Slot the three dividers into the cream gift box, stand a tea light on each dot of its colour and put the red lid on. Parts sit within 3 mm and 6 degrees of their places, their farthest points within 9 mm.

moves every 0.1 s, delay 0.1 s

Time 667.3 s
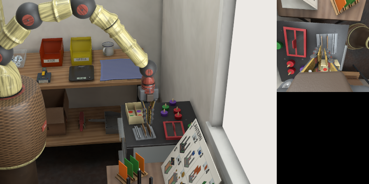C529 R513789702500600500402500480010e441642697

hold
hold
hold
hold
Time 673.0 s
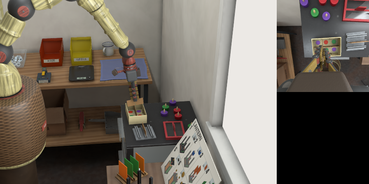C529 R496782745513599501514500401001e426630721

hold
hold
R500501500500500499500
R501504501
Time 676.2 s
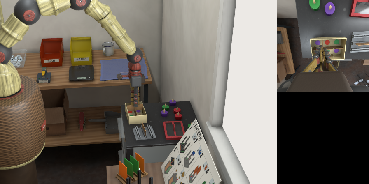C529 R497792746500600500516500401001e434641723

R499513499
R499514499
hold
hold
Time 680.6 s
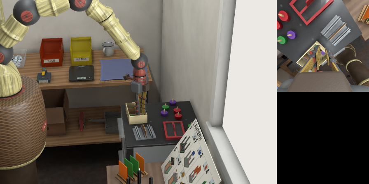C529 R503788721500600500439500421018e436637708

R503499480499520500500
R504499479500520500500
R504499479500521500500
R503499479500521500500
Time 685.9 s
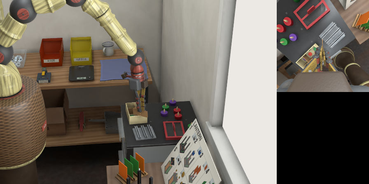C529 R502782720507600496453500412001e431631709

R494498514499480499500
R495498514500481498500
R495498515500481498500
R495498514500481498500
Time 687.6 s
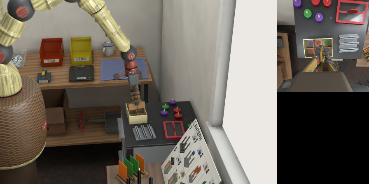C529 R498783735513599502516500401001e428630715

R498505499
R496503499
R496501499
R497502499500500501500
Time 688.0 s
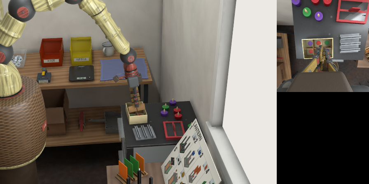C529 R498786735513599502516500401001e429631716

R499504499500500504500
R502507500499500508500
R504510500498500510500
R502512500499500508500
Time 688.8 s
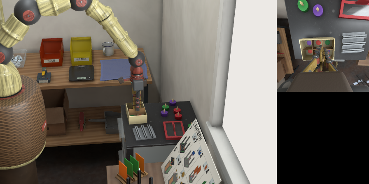C529 R499792735500600500516500401001e435640717

hold
hold
hold
R498502499500500499510
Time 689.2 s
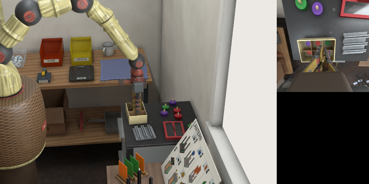C529 R499794735500600500516500401001e436642717

R498502499500500499503
R498501499
R498497499
R498493499
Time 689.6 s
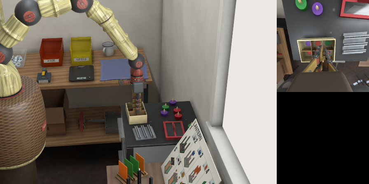C529 R499794735500600500516500401005e436642717

R498488498
R499486497
R499490494
R499497492
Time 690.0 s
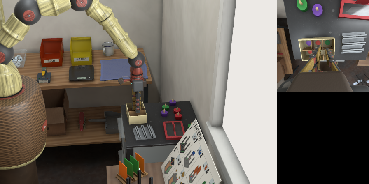C529 R499791734501600500516500401014e435638716

R500504493
R500507497
R499509499
R498511499
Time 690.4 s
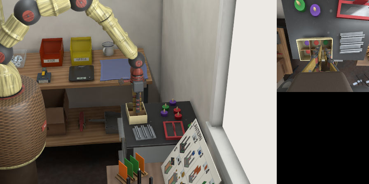C529 R499792733501600500516500401007e436640715

R498514499
R498514499
hold
Re509507502
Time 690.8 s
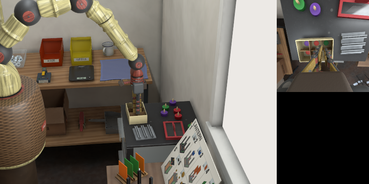C529 R500794733501600500516500401007e437642716

R498507498500500500500
hold
hold
R498500498500500500505
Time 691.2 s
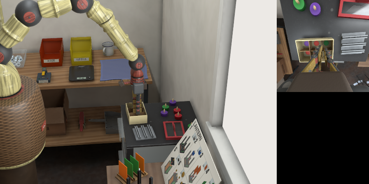C529 R500794733500600501516501401007e437642716

R498492498
R498482498
R500474499500501498500
R512476500500506496500
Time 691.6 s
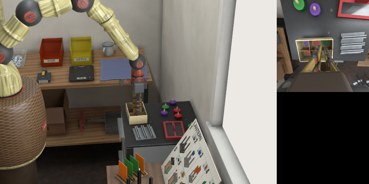C529 R500791733500600501516501401013e435637715

R526485501500511494500
R540496502500515492500
R546502503500517490500
R547503503500518489500
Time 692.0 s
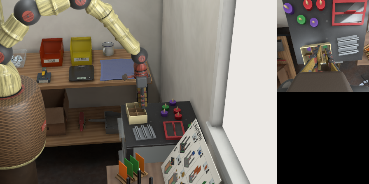C529 R511786733509600500500500400013e437640715

R546501503500518489500
R545500503499517489500
R545501503498517489500
R546502503497518489500
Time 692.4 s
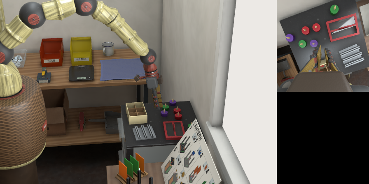C529 R531788735522597495476500403013e441649718

R545502503497517490500
R539501503497515491500
R531500501497512492500
R521499500497509494500
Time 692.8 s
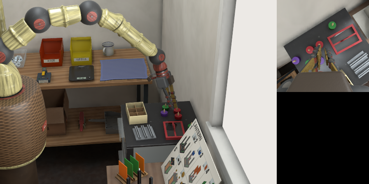C529 R548790736531594484455500411013e446661722

R512498500498506496500
R504498500
hold
hold
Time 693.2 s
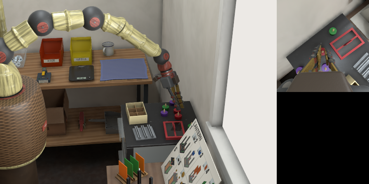C529 R553790736533592480449500414013e447665723

hold
R499504500
R499509500
R499516499
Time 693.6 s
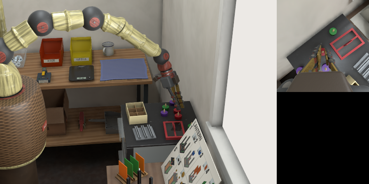C529 R553791736533592480449500414013e447667723

R500516499
R498514499
R498508499
hold
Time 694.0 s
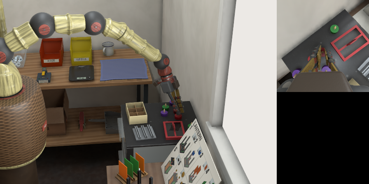C529 R553798736533592480449500414013e448671724

hold
R498500498500500500496
hold
hold
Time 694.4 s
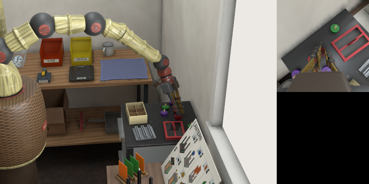C529 R553798736534592480449500414012e448671724

hold
hold
hold
hold
hold
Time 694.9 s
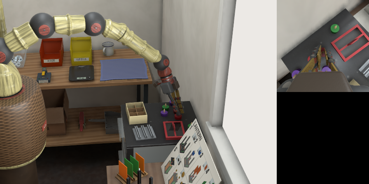C529 R553798736534592480449500414010e448671723

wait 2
R498498499
R497492499
R494483500500501499500
R485469502500505499500
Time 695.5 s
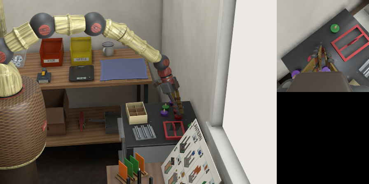C529 R553797736533592480449500414008e447669723

R473462505500510500500
R462467507500515500500
R454479508500518501500
R450491509500520501500
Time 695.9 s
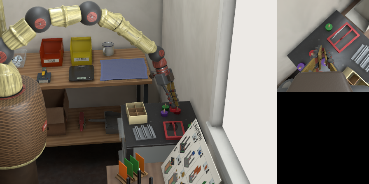C529 R542785739531592476437501422008e440655727

R451496510500520501500
R450499510499520501500
R450498510500520501500
R450499509500520501500
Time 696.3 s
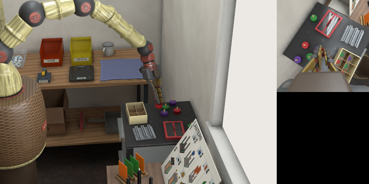C529 R523784743523592468418501442008e433649732

R450498509500520501500
R450499509500520501500
R452498510500519501500
R458499508500517501500
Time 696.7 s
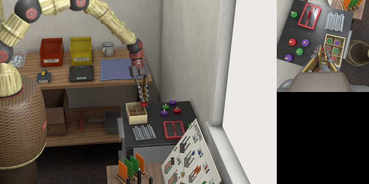C529 R504784747514592463406501466008e427644737

R467498506500513500500
R476499504500509501500
R485498502500506501500
hold
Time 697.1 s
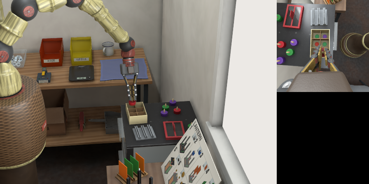C529 R492784750508592461402500482008e424643739

R497499499
hold
hold
hold
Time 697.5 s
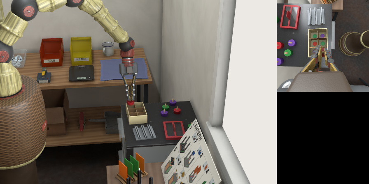C529 R491784750506592461401500483008e424643739

R499499498500501500500
R500501497500502500500
R500505497
R500508498
R499513499
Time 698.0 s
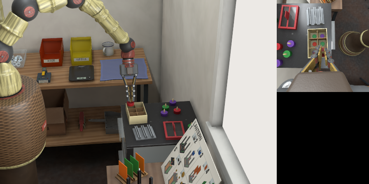C529 R491786750505592461401500485008e426645739

R499517499501500499500
R498518499
R499515499
R499511499
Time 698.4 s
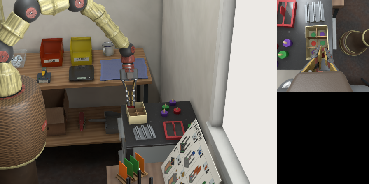C529 R491794750506592461401500485008e427650740

R499508499
Re508506506
hold
hold
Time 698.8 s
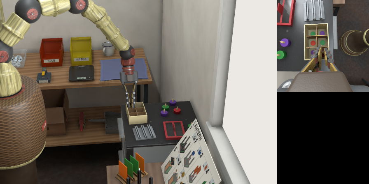C529 R491796750506592461401501485008e428651741

hold
R498500499500500500504
hold
hold
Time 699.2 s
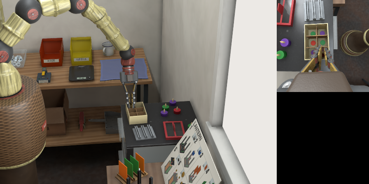C529 R491796750506592461401501485008e428651741

hold
hold
hold
R498496499
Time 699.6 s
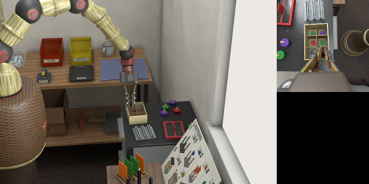C529 R491796750506592461401501485012e428651741

R498489499
R498480499
R499473499
R510475497500497500500
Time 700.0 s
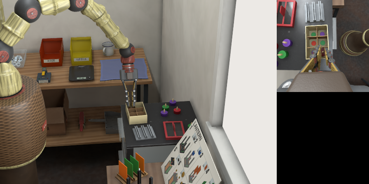C529 R491790750506592461401501485013e427646740

R529484495500493500500
R546495493500490501500
R555502492500488500500
R558505492500487500500
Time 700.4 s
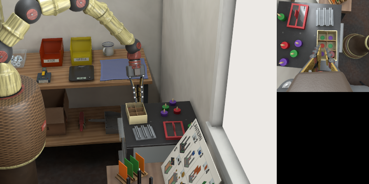C529 R507787748510592462404500473013e432650737

R557504492500486499500
R552502492500487499500
R544501493500488498500
R533500495500491498500
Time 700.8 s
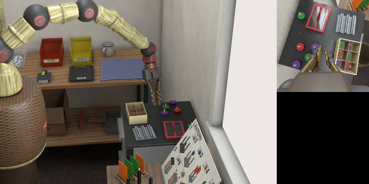C529 R529789745516592464410499457013e440661734

R521500497501494499500
R511499498501497499500
hold
hold
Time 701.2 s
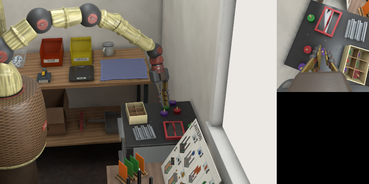C529 R535790744518592466412500453013e442664733

hold
R499498499
R499499499
R499503499
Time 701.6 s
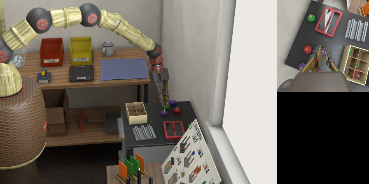C529 R535790744519592466412500452013e442664733

R499508499
R499514499
R499516499
R499514499
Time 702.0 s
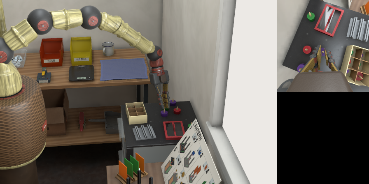C529 R535795744519592466412500453013e443669733

R499508499
R499502499
hold
hold
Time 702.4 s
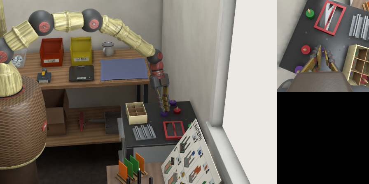C529 R535798744519592466412500452013e444671733

R498499499500500500496
hold
hold
hold
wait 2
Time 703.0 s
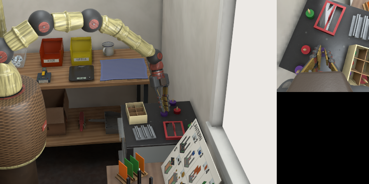C529 R535798744519592466412500452010e444671733

hold
hold
R498495498
R497489499
R492478500500501500500
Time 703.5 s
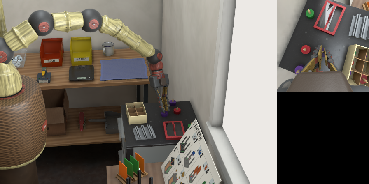C529 R535798744519592466412500452008e443670733

R482468503500505500500
R469465506500509500500
R458472508500512500500
R451483509499514501500
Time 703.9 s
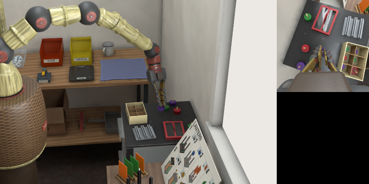C529 R527787746516592465409501460008e438656735

R451491510499515501500
R455496509500514501500
R462498507500512501500
R471499505500509501500
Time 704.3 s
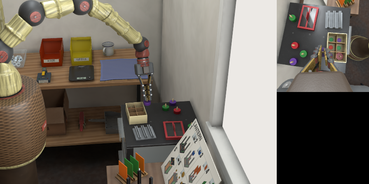C529 R509784750509592462403501477008e431649738

R480499503500506500500
R488499501500504500500
hold
hold
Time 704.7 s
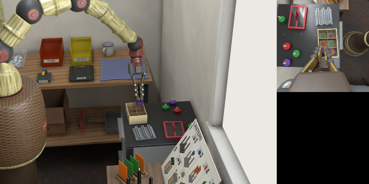C529 R502784751506592461401501485008e430648739

hold
R498502499
R498507499500499501500
R498514499
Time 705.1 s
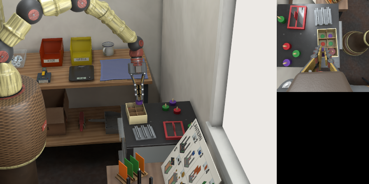C529 R502785751506592461401500485008e430649739

R499517500
R498519499
R499518499501500499500
R499514499
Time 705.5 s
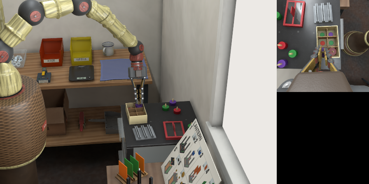C529 R502792752505592461401499484008e432655740

R499508499
R498503499
hold
hold
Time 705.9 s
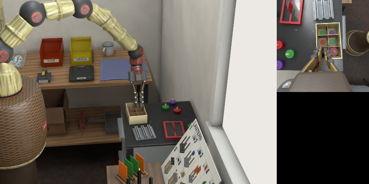C529 R502796752506592461401500484008e433657741

hold
R498500499500500500504
hold
hold
hold
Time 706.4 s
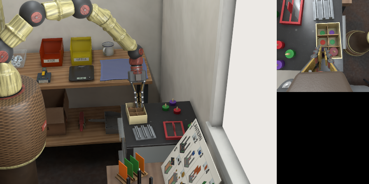C529 R502796752506592461401500484012e433657741

hold
hold
R499496498
R498489498
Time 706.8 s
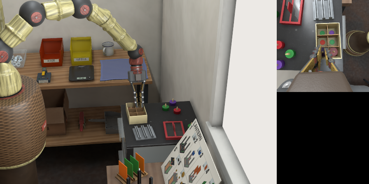C529 R502796752506592461401500484012e433657741

R499481498
R498474499
R503475496500497500500
R510482492500491500500
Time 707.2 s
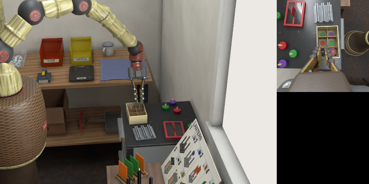C529 R502788751507592462401500483013e431651739

R519490487500485500500
R524496484500482500500
R525499483500481500500
R525500483500480500500
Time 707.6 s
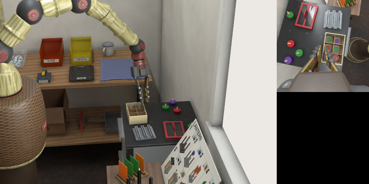C529 R511786746515592464408500461013e432649735

R525499483500480499500
R525499484500480499500
R525499483500480499500
R525499484500480499500
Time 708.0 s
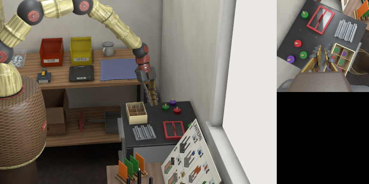C529 R522787739524592470422500437013e435649730

R525499483500480499500
R525500484500480499500
R525500483500480499500
R525499483500480499500
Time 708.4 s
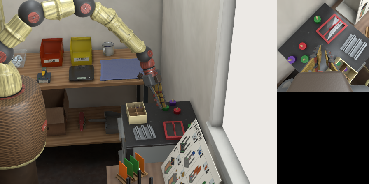C529 R532788733532592477442500418013e438650723

R524499483500480499500
R524499483500480499500
R524500484500480500500
R525500484500480500500
